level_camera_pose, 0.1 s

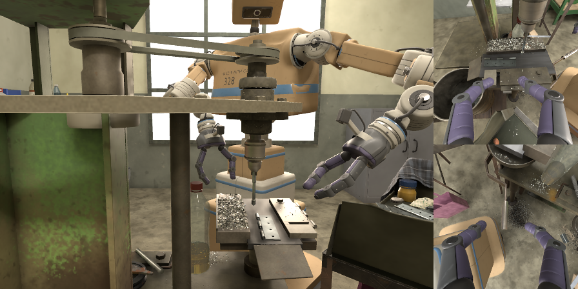R 10 203 784, 24 90 -37, -89 6 -45, 70, tips 0 -43 146, 0 43 147. L 189 148 496, -77 64 -2, 0 2 100, 43, tips 0 31 146, 0 -29 146. Camera 348, 0 13 99, 100 0 0
R502551446524590463411506455070t500500500i500500500 L547537374423564498500502600043t500500500i500500500

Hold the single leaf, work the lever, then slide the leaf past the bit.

done
